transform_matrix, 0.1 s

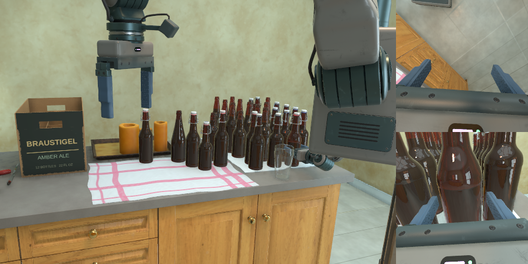R 310 -759 95, 74 -67 1, -67 -74 0, 87. L 450 377 460, 0 0 -100, 0 100 0, 110. Camera 56 893 577, 42 -87 -25, -90 -44 3
right matrix: -0.006 -0.674 0.739 0.310 0.005 -0.739 -0.674 -0.759 1.000 0.000 0.008 0.095; gripper: 0.087
left matrix: -1.000 -0.001 -0.001 0.450 -0.001 1.000 0.002 0.377 0.001 0.002 -1.000 0.460; gripper: 0.110

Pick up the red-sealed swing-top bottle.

right matrix: -0.004 -0.674 0.739 0.322 0.003 -0.739 -0.674 -0.770 1.000 0.000 0.005 0.094
left matrix: -1.000 0.000 0.000 0.451 0.000 1.000 0.001 0.378 0.000 0.001 -1.000 0.460
